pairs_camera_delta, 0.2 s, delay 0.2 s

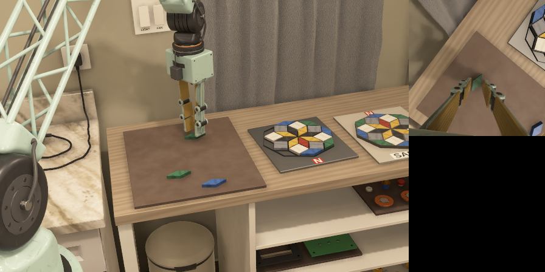R -31 -32 1621, 6 88 48, 68 32 -66, 37. Camera 792, -6 -88 -48

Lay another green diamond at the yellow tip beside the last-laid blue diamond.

position x=+1 y=+9 z=+5
